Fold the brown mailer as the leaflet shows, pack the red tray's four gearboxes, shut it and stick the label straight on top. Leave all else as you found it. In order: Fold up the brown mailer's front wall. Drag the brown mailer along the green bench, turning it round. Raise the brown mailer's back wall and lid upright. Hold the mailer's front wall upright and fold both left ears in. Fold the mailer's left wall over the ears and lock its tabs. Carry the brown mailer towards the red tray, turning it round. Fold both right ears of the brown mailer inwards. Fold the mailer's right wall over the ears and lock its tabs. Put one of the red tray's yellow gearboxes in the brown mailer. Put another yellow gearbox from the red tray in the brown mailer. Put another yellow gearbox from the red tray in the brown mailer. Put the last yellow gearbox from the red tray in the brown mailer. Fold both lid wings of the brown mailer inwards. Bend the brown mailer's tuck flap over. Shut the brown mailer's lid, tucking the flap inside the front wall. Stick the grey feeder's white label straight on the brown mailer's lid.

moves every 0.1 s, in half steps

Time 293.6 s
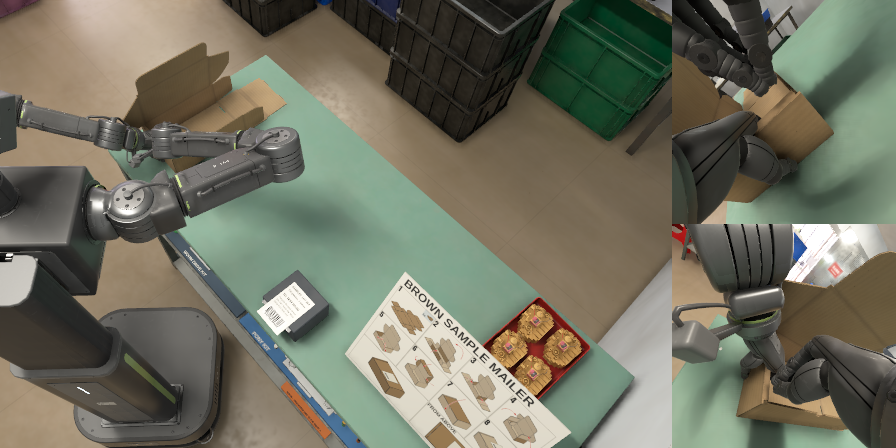C562 R396796464496599511466488593000t511535604i518541605m503541605r489542602l477544592e476735415 L388820473502600502425503434003t513468604i518453605m505452605r490452602l476452592e301745448

Rm500499500
hold
hold
R498500501
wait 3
R501510502
R499520504
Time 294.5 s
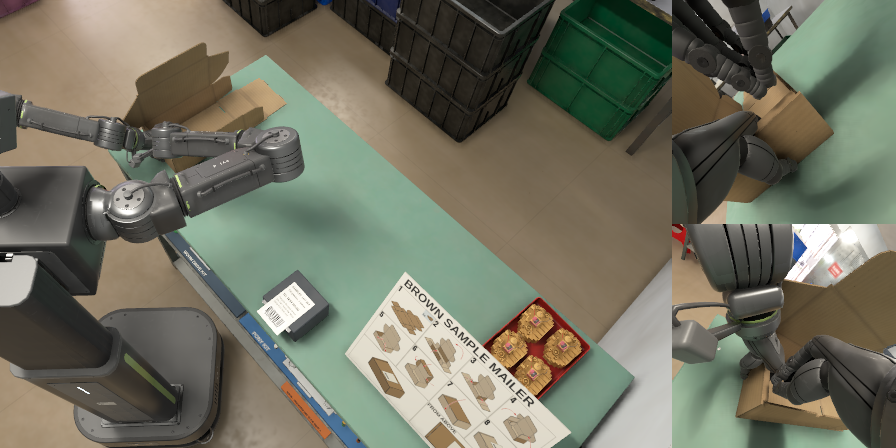C562 R396797464496599511466488593000t512535604i518542605m503541605r489542602l477544592e476735415 L388820473502600502425503434003t513468604i518453605m505452605r490452602l476452592e301745448

R499524504
R499520503
R500514500
R499514498
R499518498t503519491i498490495m501495497
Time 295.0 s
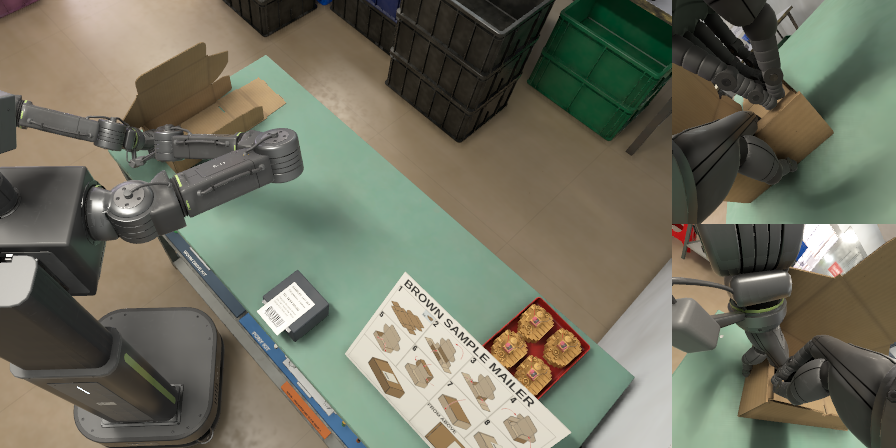C562 R397800465495599512466488593000t512536603i519542606m503541605r489542602l477544592e475736416 L388820473502600502425503434003t513468604i518453605m505452605r490452602l476452592e301745448

R498522501t505533479i497481489m501491494
Rt508538471i497476485m501488492
R501520502i498478486
Rt508534473i498480488
hold
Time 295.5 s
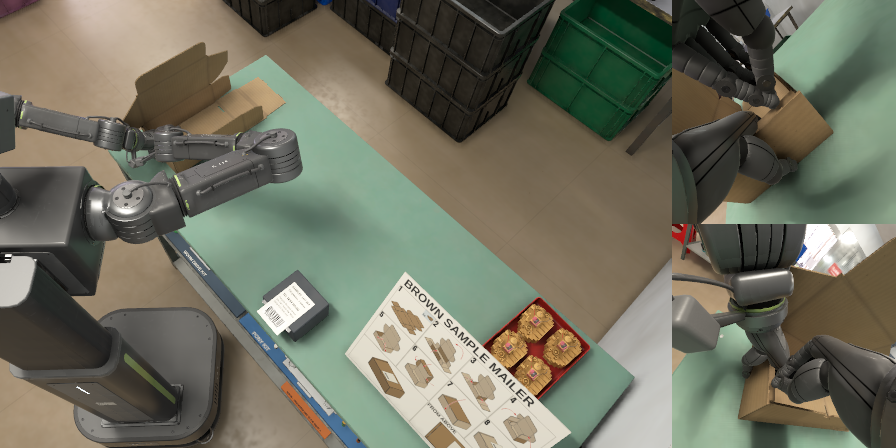C562 R396801466495599512466487593000t511541601i517538603m504542605r489542602l477544592e475737416 L388820473502600502425503434003t513468604i518453605m505452605r490452602l476452592e301745448

Rt509534474i498480488 Lt506460472r501505498
hold
hold
Rt508533474
R501520497t506528480i499485491m500490494
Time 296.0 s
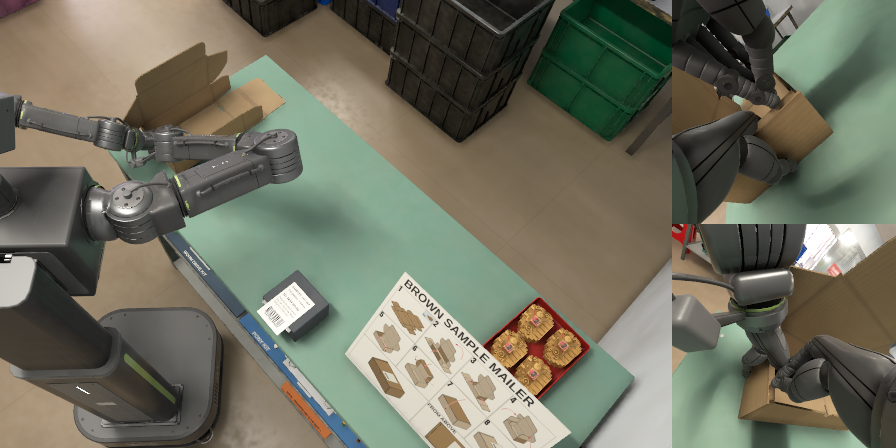C562 R396801466495599512466487593000t511541601i517537604m504542605r489542602l477544592e475737416 L388820473502600502425503434003t513468604i518452605m505452605r490452602l476452592e301745448

R501524497t504521486i500489494m500492496
R503526497t502514492i501494498m498494498
R503526497t501505496i503499500m497496499
Rt501497500i503504502m500500501
Rt500495501i501507503
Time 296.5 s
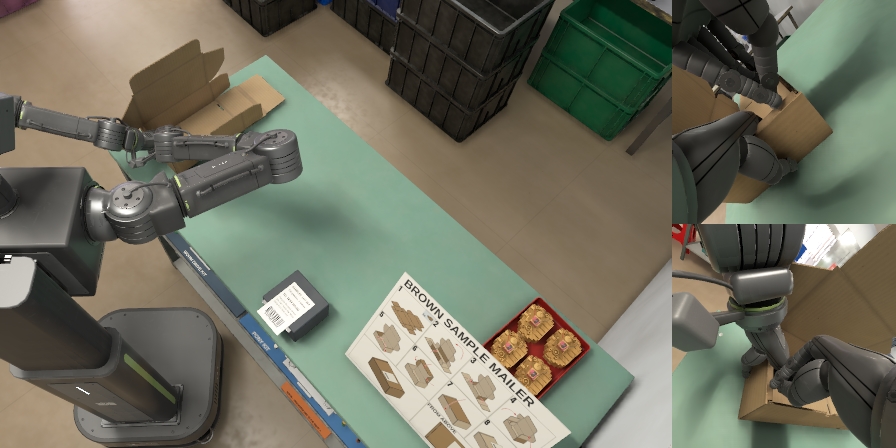C562 R396801466495599513466487593000t510539601i519535603m502542606r489542602l477544592e475737416 L388820473502600502425503434003t513468604i518452605m505452605r490452602l477453592e301745448

Rt500498500m501500500
Rt500499500i502506502
hold
Rt500499500
Ri503507503
Rm501499499 Lt504466479i498519490m499511494r500504498
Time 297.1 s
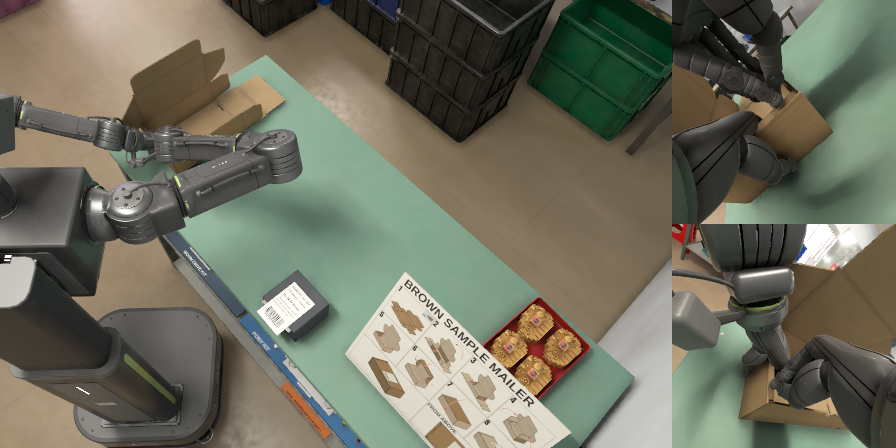C562 R396802466495599512466487593000t509537601i518535603m502543606r489542602l477544592e475737416 L388820473502600502425503434003t513468604i518452605m505452605r490452602l477453592e301745448

Lt502472486i499515493m499508496r500503499
Lt501478490i499512495m500506497l501501500
Rt500499500 Lt500482493i498509496m501505498r500502499
Lt499484494i497508497
Rm500498499 Lt499486495i498507497m500504498
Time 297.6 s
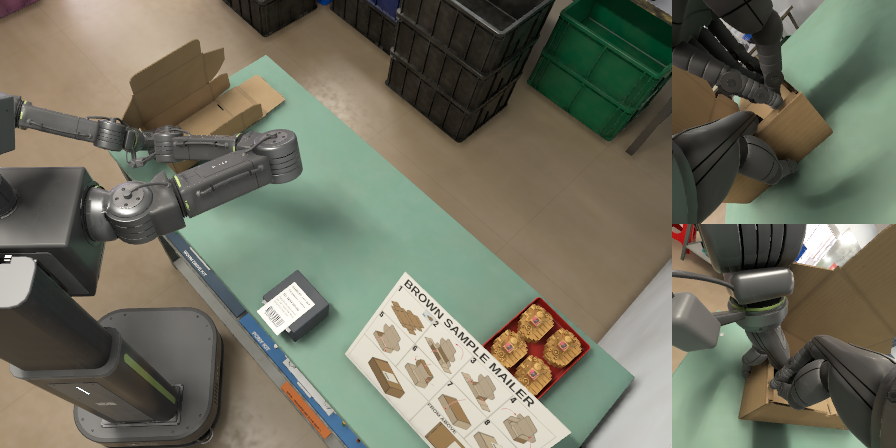C562 R396801466495599512466487593000t509537600i518535603m503543606r489542602l477544592e475737416 L388820473503600502425503434004t513469604i519452605m503452605r490452602l477452592e301745448

Lt500487495r500501500
Lt500488496
Lt500489496
Lt500490497i499507498r500502499l500501500
Rt499499500 Li499506498
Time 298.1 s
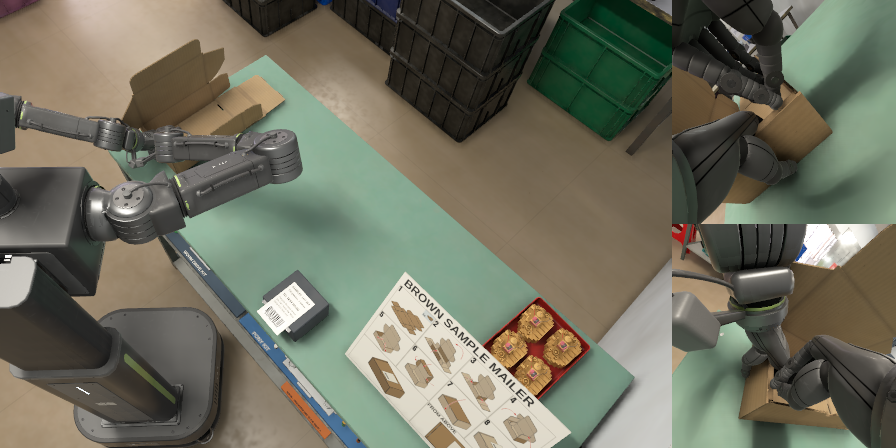C562 R396802466495599512466487593000t509537600i518535603m503543606r489542602l477544592e475737416 L388820473503600502425503434005t513469604i518451605m503451605r489451602l477452592e301745448

hold
Lm501504499
Lt500490497
L497500499l500502499
Lm500504498
